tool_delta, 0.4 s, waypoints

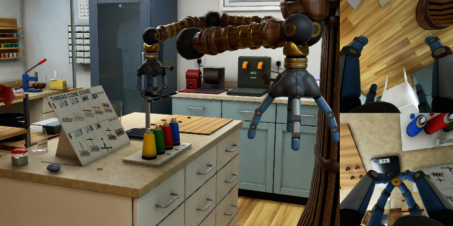R -85 308 2214, 0 100 0, -97 0 -25, 23, tips 0 -21 179, 21 0 179, 0 22 178, -21 0 178. L 334 279 1265, 0 100 0, 18 0 98, 195, tips 0 110 179, 110 0 179, 0 -110 179, -110 0 179. Base. Camera 1376, 0 17 99, 100 0 0

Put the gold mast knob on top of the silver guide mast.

R628546435500500464486t500509495i487500493m500488493r513500493 L500500500 B500500500
